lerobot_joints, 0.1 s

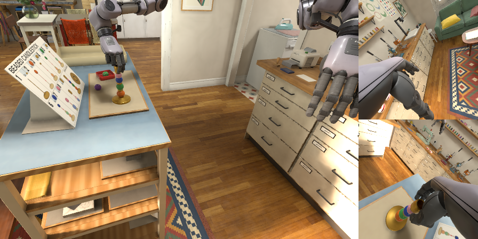R joints 10 21 79 56 -80 -77, 455 -333 179, 0 -2 -100, 36 93 -2, 36, tips 15 21 124, 23 73 125, 5 72 125, -11 40 66, -27 38 59. L joints 22 22 85 23 -70 -2, 593 424 332, 0 0 -100, -100 0 0, 96, tips 15 12 123, 26 -105 124, 5 -106 125, -16 -106 122, -40 -102 103. Torso joints 786. Base. Camera 1092 346 542, -72 -38 -58, -51 86 6
{"right_j1.pos": 10.4, "right_j2.pos": 21.4, "right_j3.pos": 78.9, "right_j4.pos": 55.9, "right_j5.pos": -79.7, "right_j6.pos": -76.5, "right_grip.pos": 38, "right_thumb_x.pos": 14.6, "right_thumb_y.pos": 21.1, "right_thumb_z.pos": 124.4, "right_index_x.pos": 22.8, "right_index_y.pos": 72.6, "right_index_z.pos": 125.2, "right_middle_x.pos": 5.0, "right_middle_y.pos": 72.4, "right_middle_z.pos": 125.5, "right_ring_x.pos": -11.3, "right_ring_y.pos": 40.2, "right_ring_z.pos": 66.1, "right_little_x.pos": -27.1, "right_little_y.pos": 37.7, "right_little_z.pos": 59.4, "left_j1.pos": 22.0, "left_j2.pos": 22.4, "left_j3.pos": 84.7, "left_j4.pos": 23.0, "left_j5.pos": -70.1, "left_j6.pos": -2.2, "left_grip.pos": 100, "left_thumb_x.pos": 15.0, "left_thumb_y.pos": 12.0, "left_thumb_z.pos": 123.1, "left_index_x.pos": 25.9, "left_index_y.pos": -105.4, "left_index_z.pos": 124.4, "left_middle_x.pos": 5.0, "left_middle_y.pos": -106.2, "left_middle_z.pos": 125.3, "left_ring_x.pos": -16.1, "left_ring_y.pos": -106.3, "left_ring_z.pos": 121.7, "left_little_x.pos": -39.7, "left_little_y.pos": -102.0, "left_little_z.pos": 103.2, "t1.pos": 786.4, "forward.pos": 0.0, "left.pos": 0.0, "turn_left.pos": 0.0}

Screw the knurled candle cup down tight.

{"right_j1.pos": 22.3, "right_j2.pos": 18.3, "right_j3.pos": 63.4, "right_j4.pos": 52.3, "right_j5.pos": -96.6, "right_j6.pos": -103.8, "right_grip.pos": 38, "right_thumb_x.pos": 14.6, "right_thumb_y.pos": 21.0, "right_thumb_z.pos": 124.4, "right_index_x.pos": 22.7, "right_index_y.pos": 72.9, "right_index_z.pos": 125.2, "right_middle_x.pos": 5.0, "right_middle_y.pos": 72.3, "right_middle_z.pos": 125.5, "right_ring_x.pos": -11.5, "right_ring_y.pos": 40.4, "right_ring_z.pos": 65.7, "right_little_x.pos": -27.1, "right_little_y.pos": 37.7, "right_little_z.pos": 59.4, "left_j1.pos": 22.0, "left_j2.pos": 22.5, "left_j3.pos": 84.7, "left_j4.pos": 23.1, "left_j5.pos": -70.1, "left_j6.pos": -2.2, "left_grip.pos": 100, "left_thumb_x.pos": 15.0, "left_thumb_y.pos": 12.0, "left_thumb_z.pos": 123.1, "left_index_x.pos": 25.9, "left_index_y.pos": -105.4, "left_index_z.pos": 124.4, "left_middle_x.pos": 5.0, "left_middle_y.pos": -106.2, "left_middle_z.pos": 125.3, "left_ring_x.pos": -16.1, "left_ring_y.pos": -106.3, "left_ring_z.pos": 121.7, "left_little_x.pos": -39.7, "left_little_y.pos": -102.0, "left_little_z.pos": 103.2, "t1.pos": 786.4, "forward.pos": 0.1, "left.pos": 0.0, "turn_left.pos": 0.0}
